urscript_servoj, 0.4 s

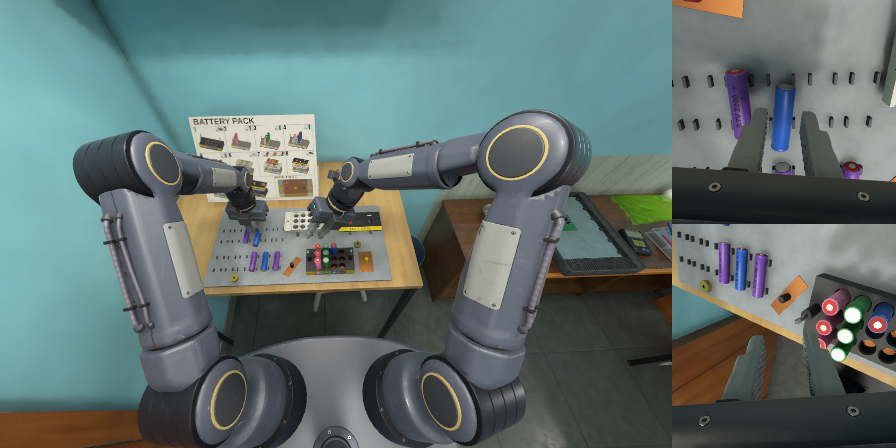R joints -13 42 11 99 7 42 0, 433 45 161, -11 50 -86, 25 -82 -51, 30. L joints -2 49 -13 87 -15 44 -1, 531 250 55, 0 0 -100, -10 -100 0, 26. Torso joints 538. Base. Camera 46 -2 742, 58 -2 -81, -3 -100 0
servoj([-0.2190, 0.7279, 0.1928, 1.7260, 0.1170, 0.7396, 0.0076]) # right
rq_move(187) # right
servoj([-0.0417, 0.8466, -0.2194, 1.5177, -0.2671, 0.7715, -0.0089]) # left
rq_move(195) # left
set_torso([0.538])
set_base([0.000, 0.000, 0.0000])

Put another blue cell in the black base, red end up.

servoj([-0.0207, 0.9069, -0.2204, 1.5124, -0.2702, 0.7049, -0.0077]) # left
set_base([0.000, 0.000, -0.0002])
